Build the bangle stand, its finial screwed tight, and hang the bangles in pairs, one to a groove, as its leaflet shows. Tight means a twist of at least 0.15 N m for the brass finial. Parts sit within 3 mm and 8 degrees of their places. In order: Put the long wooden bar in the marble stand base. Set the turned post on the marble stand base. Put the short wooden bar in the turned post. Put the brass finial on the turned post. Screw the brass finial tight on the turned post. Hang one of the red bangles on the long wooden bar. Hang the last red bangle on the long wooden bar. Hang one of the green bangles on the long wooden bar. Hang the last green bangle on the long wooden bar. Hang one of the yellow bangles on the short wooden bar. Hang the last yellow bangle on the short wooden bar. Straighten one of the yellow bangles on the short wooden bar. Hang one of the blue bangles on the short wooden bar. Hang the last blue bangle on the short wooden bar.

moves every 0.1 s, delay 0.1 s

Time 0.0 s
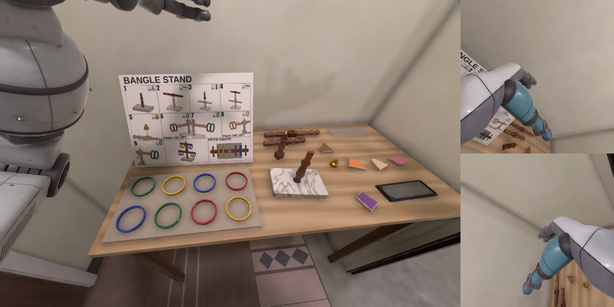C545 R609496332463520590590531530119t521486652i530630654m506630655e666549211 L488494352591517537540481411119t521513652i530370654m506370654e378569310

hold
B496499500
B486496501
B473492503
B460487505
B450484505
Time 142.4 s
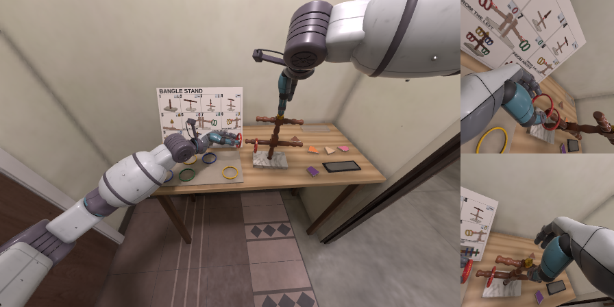C545 R544559380506599515539484591068t521514653i534602654m509602654e629495287 L501607386597520510518459411046t521478653i534414654m509410655e371611279

hold
L507502499500503497500
L514505497500506493500
L519508498500509490500
L521510500500510489500e503493512
L518508502501508490500
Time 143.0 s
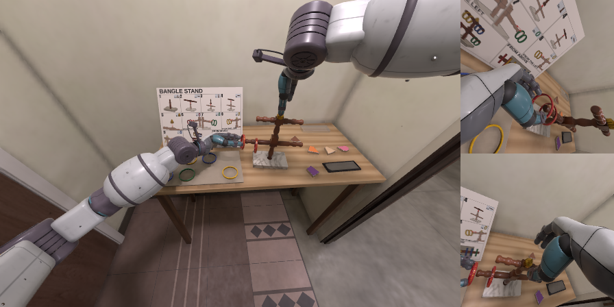C545 R544559380506599515539484591068t521514653i534602654m509602654e629495288 L506609385599512501506457410046t521478653i534414654m509410655e373611281

L512507502501506492500
L507509501500503495500
L502509501500501498500
Lt501492499i499500500m500504498
L500501500t500498500i500494500m500497499
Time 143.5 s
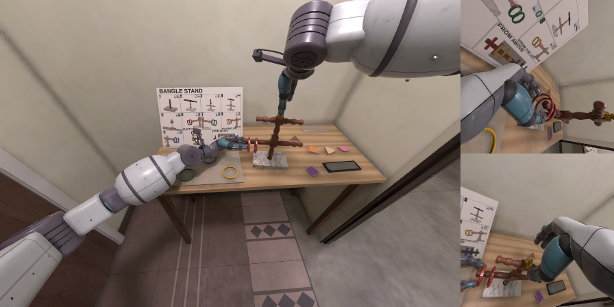C545 R544559380506599514539484591068t521514653i534602654m509602654e629495287 L512613385600500491492458409046t521478653i534414654m509410655e375610284

Lt500503501i500490501m500493500
Lt500504500i500490500m500493500
Li500494500
Lt500502500i500498500m500499500
hold
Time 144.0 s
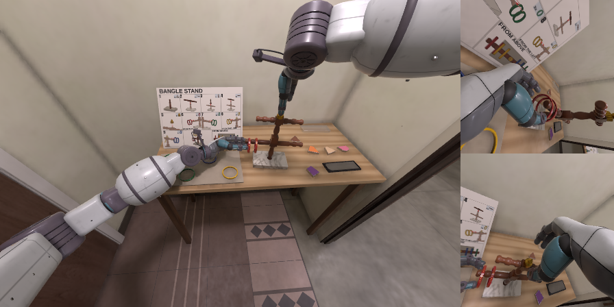C545 R544559380506599514539484591068t521514653i534602654m509602654e629495287 L512613385600500492492458409058t521481653i534403654m509402654e375610284

hold
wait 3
Re502506501
Re504517504
Re506526506 L500501500
Re505526506
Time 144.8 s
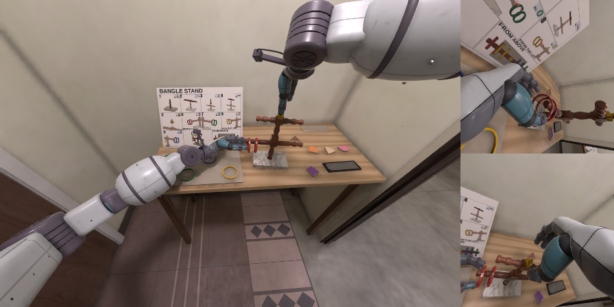C545 R544559380506599514539484591068t521514653i534602654m509602654e630498288 L513613385600500492492458409059t521482653i534403654m509403654e375610284

Re504526506
Re503526506
Re502527506
Re502529506
Re502527505
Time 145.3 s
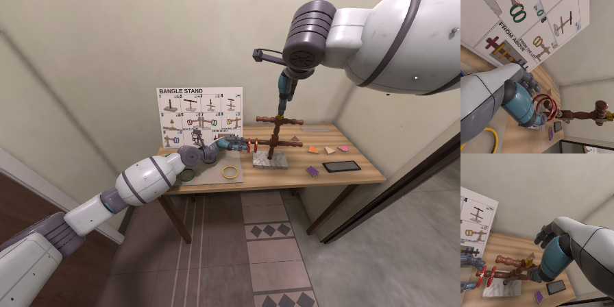C545 R544559380506599515539484591068t521514653i534602654m509602654e632513291 L512614385600500492492458409059t521482653i534403654m509403654e375610284

Re500525505 Le499499500
Re498526506
R499501500e499527505
Re497522505
hold
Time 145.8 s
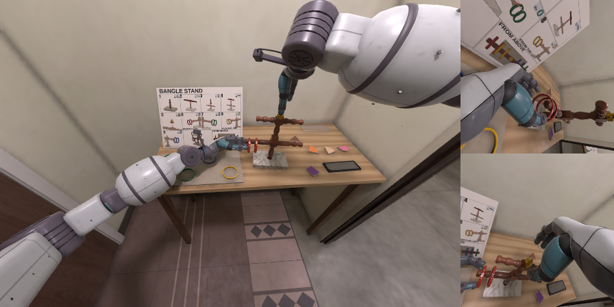C545 R544559380506599515539484591068t521514653i534602654m509602654e632528294 L512613385600500492492458409059t521482653i534403654m509403654e375610284

hold
hold
hold
hold
R507500488500498500500 L492498500500499501500t500503500i500497500m500497500
R515499474499496500500 L484496500499497503500t500505500i500495500m500495500
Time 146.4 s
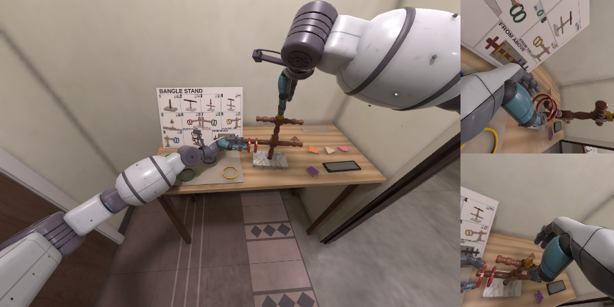C545 R544559379506599515539484591068t521514653i534602654m509602654e632530294 L512613385600500492492458409059t521482653i534403654m509403654e375610284

R518498463499493500500 L482494497499493507500t500504500e489500489
R517499458499491500500 L485493495500491509500e498512483
R509502458498488500500 L483491497500489511500
R497506463497484500500 L481488499501488512500
R483510472496482500500 L476478500503491511500
